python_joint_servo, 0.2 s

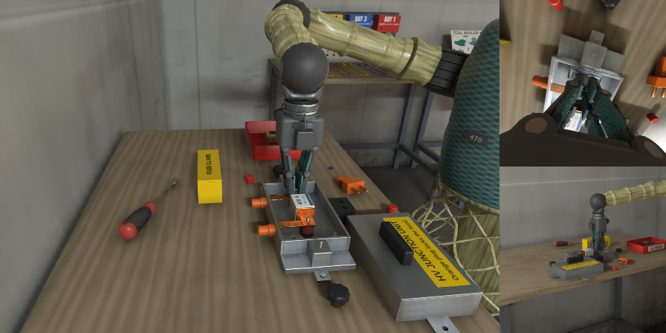R joints 109 28 76 97 -74 -83 -5, 748 -14 58, 0 1 -100, -95 32 0, 9. Torso joints 493. Base. Camera 1116 522 409, -40 -80 -44, -90 44 2
arm.servo_j([1.901, 0.494, 1.323, 1.700, -1.291, -1.447, -0.093])
arm.gripper.move(0.009)
torso.move(0.493)
base.move(0.000, 0.000, 0.000)

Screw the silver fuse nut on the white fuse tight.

arm.servo_j([1.929, 0.487, 1.291, 1.712, -1.270, -1.422, 0.253])
arm.gripper.move(0.000)
